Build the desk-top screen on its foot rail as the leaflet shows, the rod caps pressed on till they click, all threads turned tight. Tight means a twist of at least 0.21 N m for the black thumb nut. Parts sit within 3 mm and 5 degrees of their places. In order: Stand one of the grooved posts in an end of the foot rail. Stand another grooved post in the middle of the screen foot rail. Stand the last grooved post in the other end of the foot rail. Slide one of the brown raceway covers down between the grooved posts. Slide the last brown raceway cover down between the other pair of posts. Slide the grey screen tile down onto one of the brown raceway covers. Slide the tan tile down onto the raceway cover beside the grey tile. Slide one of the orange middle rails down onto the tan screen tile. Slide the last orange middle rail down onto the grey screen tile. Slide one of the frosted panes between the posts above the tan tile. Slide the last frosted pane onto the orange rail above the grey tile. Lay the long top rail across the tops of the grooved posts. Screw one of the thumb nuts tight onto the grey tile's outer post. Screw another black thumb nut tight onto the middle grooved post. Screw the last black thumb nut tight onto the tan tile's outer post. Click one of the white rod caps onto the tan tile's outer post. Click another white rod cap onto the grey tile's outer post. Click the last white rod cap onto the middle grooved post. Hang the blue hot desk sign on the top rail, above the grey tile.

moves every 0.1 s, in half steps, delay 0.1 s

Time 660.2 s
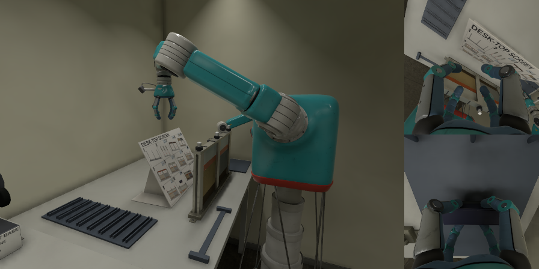C511 R528608600500600500590500543048t500469622i531500622m500530622r470500622e595525600 L456523471500600500414500550050t500532623i532500623m500468623r468500623e477474402

R501490498i481500494m500481493r517500494
R501478498
R501462498i483500494m500483494r516500494e505472503
R501450494t500510497r515500495e505468503
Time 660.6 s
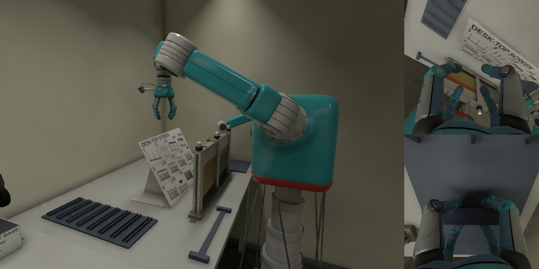C511 R528606600500600500590501543048t500468622i531500622m500530622r470500622e595524600 L456523471500600500414500551050t500532623i532500623m500468623r468500623e477474402

R500436484i484500495m501484495
R500422468i485500495m501485495r514500496
R499410458t500509497m501485495
R501406452
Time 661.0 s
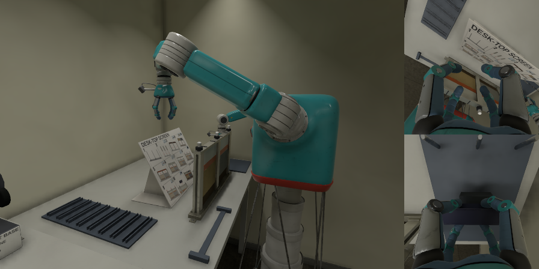C511 R528593596499600500590501543049t500468622i531500622m500530622r470500622e597517600 L456523471500600500414500550050t500532623i532500623m500468623r468500623e477474402

R498406448
R498406448
R498406448
R499408446500502500500
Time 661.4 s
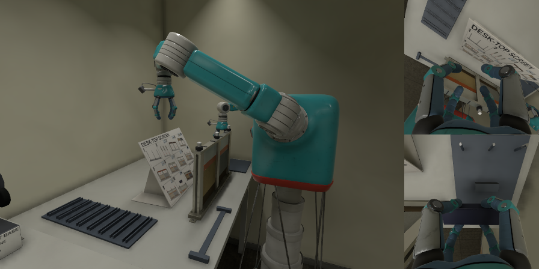C511 R527572586499600500590501543049t500468622i531500622m500530622r470500622e598508600 L456523471500600500414500551050t500532623i532500623m500468623r468500623e477474402

R499408446
R498406448
R499408446
R499410443e471464490
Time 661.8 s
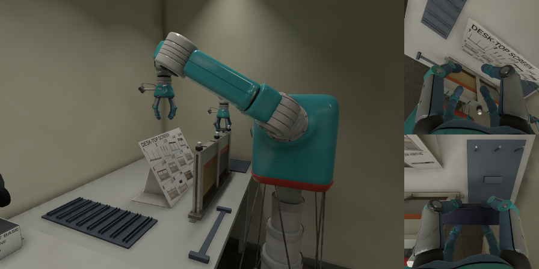C511 R527552574499600500591501542049t500468622i531500622m500530622r470500622e595502599 L456523471500600500414500550050t500532623i532500623m500468623r468500623e477474402

R499418434
R497432422m501485495
R496454412i484501495m501485495r514501496
R495474402i484501495m501485495r514501496
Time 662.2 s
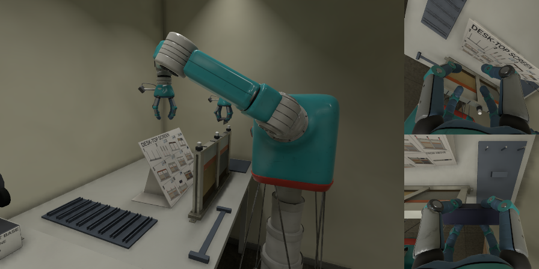C511 R526535560499600500591501542049t500468622i531500622m500530622r470500622e587495597 L456523471500600500414500550050t500532623i532500623m500468623r468500623e477474402

R496488397i484501495m501485495r514501496
R496492397i485501495m501485495r514501496
R497492407i485501495m501485495r514501496
R497494426i485501495m502485495r513501496
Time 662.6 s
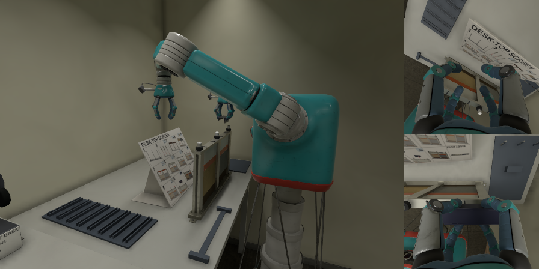C511 R525531538500600500591500542049t500468622i531500622m500531622r470500622e572492591 L456523471500600500414500550050t500532623i532500623m500468623r468500623e477474402

R498496445i485501495m502485495r513501496
R498496460i485501495m502485495r513501496e474488480
R499496469i485501495m502485495r513501496
R502494478i485501495m502485495r513501496
